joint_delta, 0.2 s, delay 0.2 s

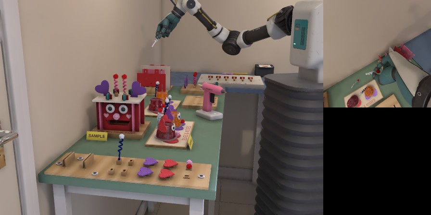R joints 40 59 97 51 -97 88, 523 -523 313, 46 48 -75, 36 -87 -33, 0, tips 16 36 124, 17 54 125, 6 45 63, -11 43 56, -22 42 51. Torso joints 360. Base. Camera 845 1203 434, -19 -95 -27, -98 19 0

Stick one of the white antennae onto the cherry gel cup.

R500500498500501499500t502510497i502488495m500500500r500500500l500500500
